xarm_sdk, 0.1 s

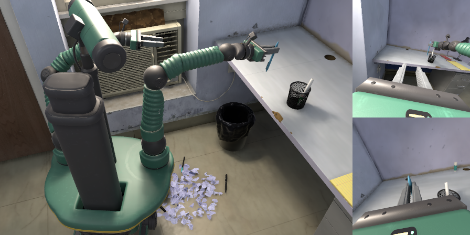R 385 -714 903, 49 -85 -21, -87 -50 -2, 8. L 475 -198 875, 17 -97 -18, -99 -17 0, 32. Camera -863 -374 1628, 73 6 -68, 7 -100 -1
right.set_servo_cartesian([384.8, -714.0, 903.4, -175.6, -77.6, -64.4])
right.set_gripper_position(64)
left.set_servo_cartesian([474.6, -198.4, 875.2, 178.8, -79.8, -79.0])
left.set_gripper_position(250)

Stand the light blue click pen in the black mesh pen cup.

right.set_servo_cartesian([377.3, -719.8, 903.2, -175.7, -77.0, -66.3])
right.set_gripper_position(2)
left.set_servo_cartesian([474.5, -198.2, 875.3, 178.8, -79.9, -78.9])
